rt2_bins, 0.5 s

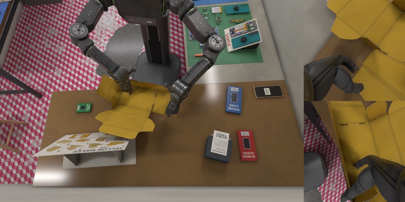R 471 -9 41, -53 -35 -77, 64 42 -64, 77, tips 12 -6 104, 19 82 106, 5 84 105, -8 34 55, -18 33 50. L 576 281 50, -25 -2 -97, -94 25 24, 36, tips 13 -12 104, 20 -61 105, 5 -62 105, -8 -34 55, -18 -33 50. Base. Camera 935 374 1089, -34 -19 -92, -25 96 -11

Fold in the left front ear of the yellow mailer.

0 128 128 128 128 128 128 9 128 128 128 129 132 125 128 128 128 128 128 128 128 128 128 128 129 107 133 131 133 154 128 127 128 128 127 128 128 128 129 128 128 128 128 128 128 128 128 128
